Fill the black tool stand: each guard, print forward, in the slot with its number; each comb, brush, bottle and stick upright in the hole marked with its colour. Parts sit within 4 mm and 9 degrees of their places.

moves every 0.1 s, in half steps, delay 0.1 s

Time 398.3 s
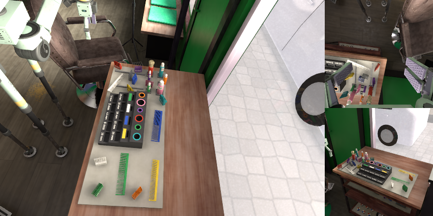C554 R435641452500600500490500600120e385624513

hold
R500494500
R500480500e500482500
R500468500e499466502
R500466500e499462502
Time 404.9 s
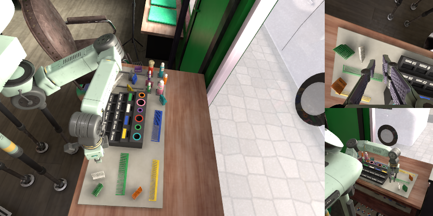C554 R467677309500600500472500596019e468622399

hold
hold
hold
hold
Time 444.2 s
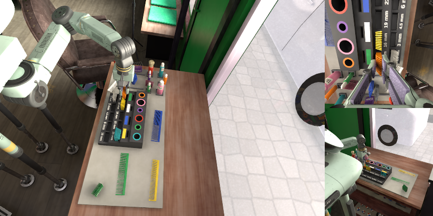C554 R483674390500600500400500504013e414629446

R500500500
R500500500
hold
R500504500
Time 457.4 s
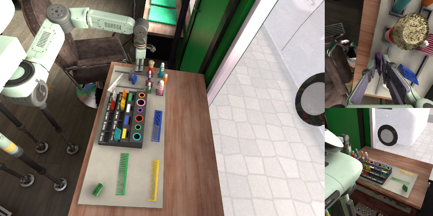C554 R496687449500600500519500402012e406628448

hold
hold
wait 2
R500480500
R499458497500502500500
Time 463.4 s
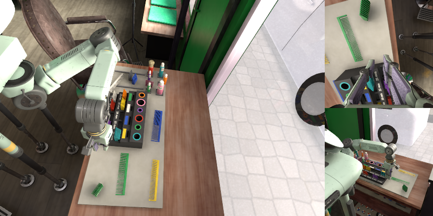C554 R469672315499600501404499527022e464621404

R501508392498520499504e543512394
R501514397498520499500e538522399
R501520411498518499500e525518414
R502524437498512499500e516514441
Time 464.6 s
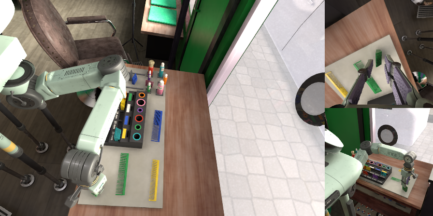C554 R469678282500600500412500548029e476625372

R501542498500498500500
R500536500
R498522499
hold
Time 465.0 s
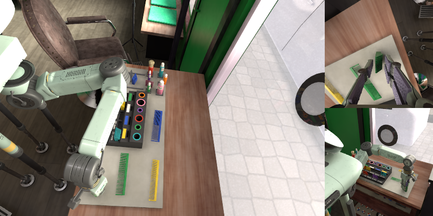C554 R469686282500600500412500547029e477628372

R500500500
R500500500500500500482
hold
hold
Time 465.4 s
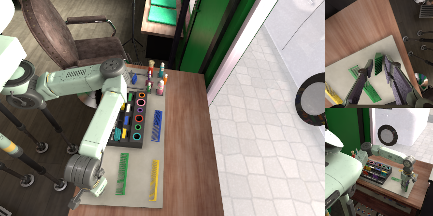C554 R469687282500600500412500547027e477628372

hold
hold
hold
R502500501500500500493
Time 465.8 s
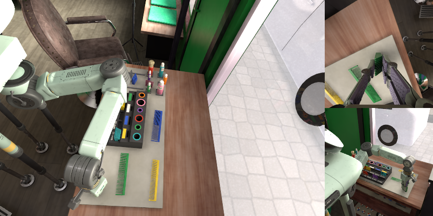C554 R469687282500600500412500547017e477628372

R502500501500500500504
R500500500
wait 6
R500480500
R501456503500496500500
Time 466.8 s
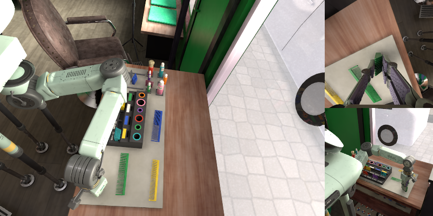C554 R469687282500600500412500547017e477628372

R502430515500480500500
R505418529500462500500e481460526
R507424545500444500500e487482536
R510442556502430501500e485484547
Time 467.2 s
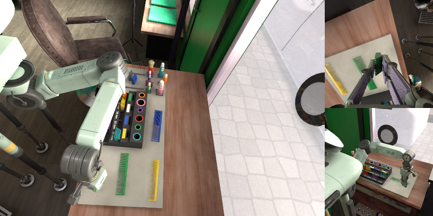C554 R470674285500600499406500534017e474622375

R512460560502424501500e477474556
R509470560502422501500e479484556
R508480562502422501500e482498555
R511486561500424500500e477492556
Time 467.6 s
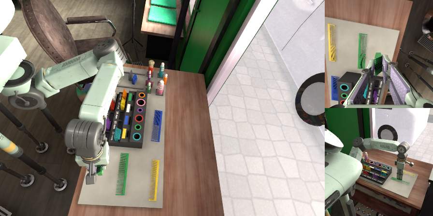C554 R472663297500600500402500480017e470618386

R512488560500424500500e475492555
R509490560502422501500e479502553
R509494560502422501500e474498552
R511496561502422501500e463486555
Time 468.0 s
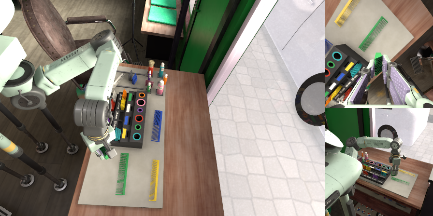C554 R474661310500600499428500431017e465618399

R509496560500422500500e470500552
R509500560500422500500e472508548
R512502560502424501500e462496549
R511502561502422501500e450482549
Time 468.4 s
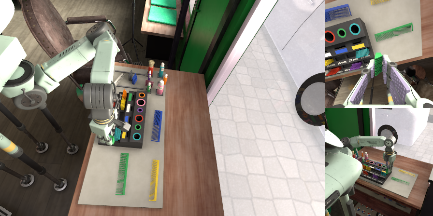C554 R476660325500600499484499401017e456617413

R509500560500422500500e463502548
R509502560500422500500e468512544
R511506561502422501500e457498542
R511508561502422501500e452490538
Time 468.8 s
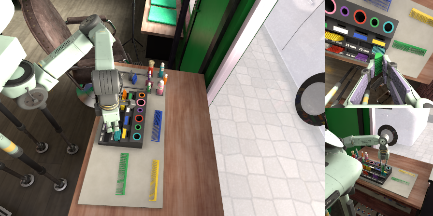C554 R478661336500600499534499406017e450618421

R509508560500422500500e463512540
R509512560500422500500e462514538
R512516560502424501500e454496532
R510520559503424499500e447484528
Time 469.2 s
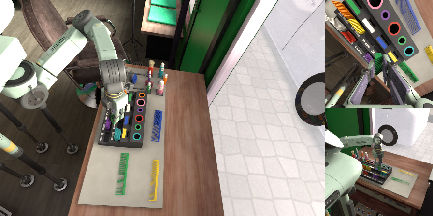C554 R480663349500600499580500440017e441619429

R509532557501428498500e459510531
R508544552500436500500e474534533
R506546532500460500500e489532521
R503540511500482500500
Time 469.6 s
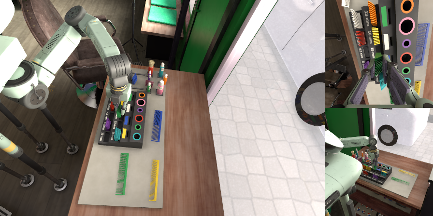C554 R482669361500600500599500488017e432621436

R499524502
R500508500
hold
hold
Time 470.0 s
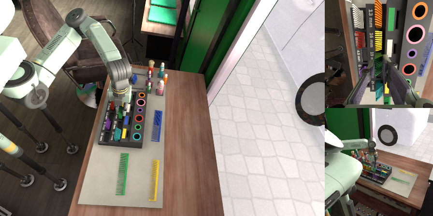C554 R482675363500600500600500496017e431624437

R500502500
R502506501
R501510503
R500510500
R500508500
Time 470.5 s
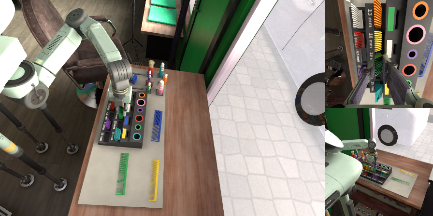C554 R482676363500600500600500496017e431624438

R500508500
R500508500
hold
hold
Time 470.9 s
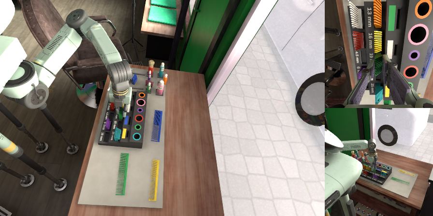C554 R482678363500600500600500496017e432625438

hold
R500500500500500500510
R500500500500500500507
hold
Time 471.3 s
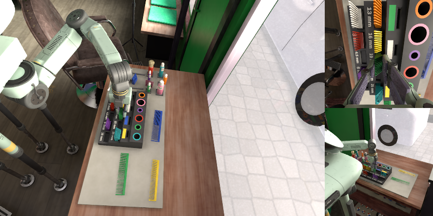C554 R482678363500600500600500496021e432625438

hold
hold
hold
R498480499
R502460504
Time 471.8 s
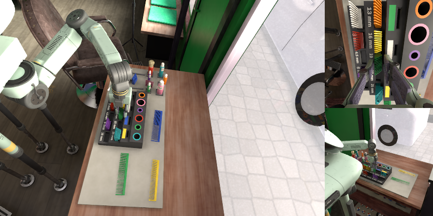C554 R482678363500600500600500496025e432625438

R518452528
R537458558500500500503
R550472579500500500503
R558486588e489518514
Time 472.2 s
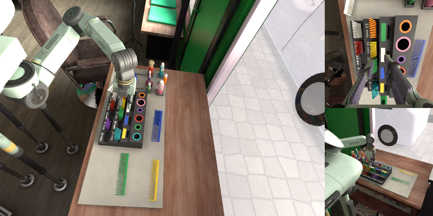C554 R487668371500600499600500496028e429622438

R561494595e494522513
R561500595e497518508
R559502594e502514504
R559504594e505514503
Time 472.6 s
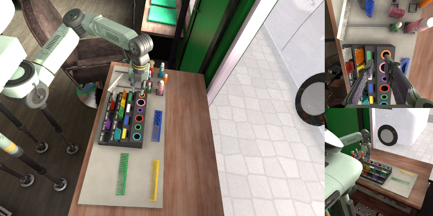C554 R500667391500600499600500496028e427626441

R558510588503500499503e512514500
R553516581
R538520559
R524522537
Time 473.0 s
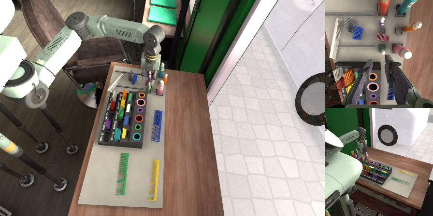C554 R511669409499600500600501496031e429630441

R512514515
hold
hold
hold
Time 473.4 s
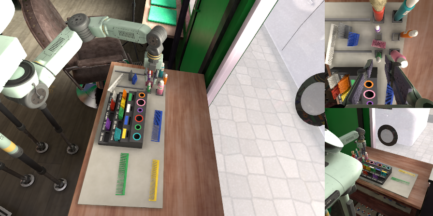C554 R513672412500600500600500496031e430631441

R498516499
R497532498
R497544498
R498548499
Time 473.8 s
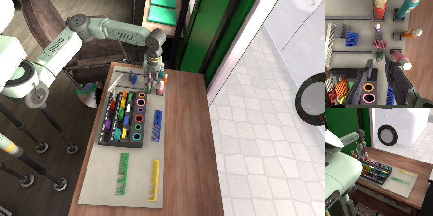C554 R513676412500600500600500496031e430633442

R500544500
R500536500
R500520500
hold
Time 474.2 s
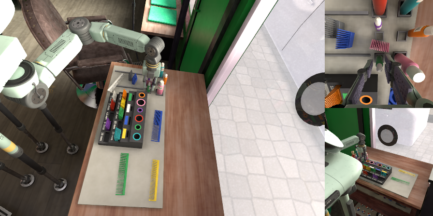C554 R513685412500600500600500496031e429637443

hold
R500498500500498500479
hold
hold
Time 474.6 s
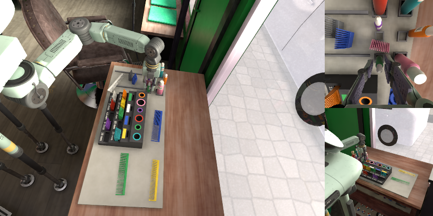C554 R513685412500600500600500497027e429637443

hold
hold
hold
hold
